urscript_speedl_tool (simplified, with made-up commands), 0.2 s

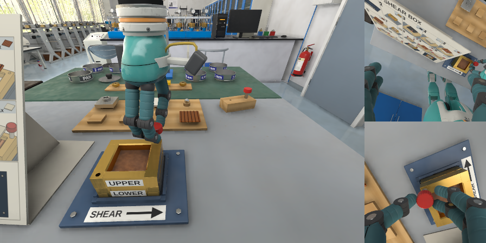R -49 161 232, 0 100 0, -29 0 -96, 24, tips 0 -21 145, 12 22 147, -12 18 146. L -353 -168 183, 0 100 0, 91 0 42, 126, tips 0 75 145, 12 -74 147, -12 -74 147. Base. Head -25 33. Camera 257, 0 54 84, 100 0 0

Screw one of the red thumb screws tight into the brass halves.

right: speedl(in_tool([-0.006, 0.000, 0.001, 0.00, 0.00, -2.05]), a=5)
right: rq_move(210)
right: set_thumb([0.000, 0.000, 0.000])
right: set_index([0.000, 0.000, 0.000])
right: set_middle([0.000, 0.000, 0.000])
left: speedl(in_tool([0.000, 0.000, 0.000, 0.00, 0.00, 0.00]), a=5)
left: rq_move(0)
left: set_thumb([0.000, 0.000, 0.000])
left: set_index([0.000, 0.000, 0.000])
left: set_middle([0.000, 0.000, 0.000])
set_base([0.000, 0.000, 0.00])
set_head([0.00, 0.00])
